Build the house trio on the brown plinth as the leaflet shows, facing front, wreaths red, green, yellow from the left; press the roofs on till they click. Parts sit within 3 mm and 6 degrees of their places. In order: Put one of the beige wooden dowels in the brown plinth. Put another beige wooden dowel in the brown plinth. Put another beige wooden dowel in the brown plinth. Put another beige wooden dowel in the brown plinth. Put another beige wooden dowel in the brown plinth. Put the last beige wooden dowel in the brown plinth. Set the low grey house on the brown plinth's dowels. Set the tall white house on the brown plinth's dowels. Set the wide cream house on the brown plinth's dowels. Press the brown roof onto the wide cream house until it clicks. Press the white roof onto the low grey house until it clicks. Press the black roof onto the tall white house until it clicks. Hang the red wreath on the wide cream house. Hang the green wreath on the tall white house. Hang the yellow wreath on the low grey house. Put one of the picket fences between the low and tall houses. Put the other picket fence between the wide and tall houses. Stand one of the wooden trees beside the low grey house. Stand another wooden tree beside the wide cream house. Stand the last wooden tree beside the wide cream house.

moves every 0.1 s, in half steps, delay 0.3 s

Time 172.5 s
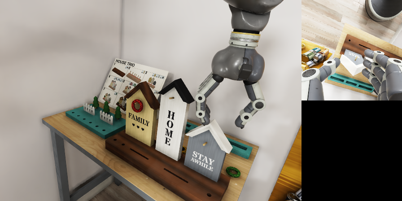C522 R557551361498600500405498530061t500457676i530541678m500541678r470541678e477473305

B531500500
B543500500
B552500500
R500498500 B557500500
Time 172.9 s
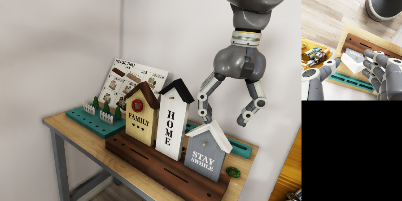C522 R562550365499600501405499530061t500457676i530541678m500541678r470541678e482473309

B556500500
B551500500
B542500500
B528500500
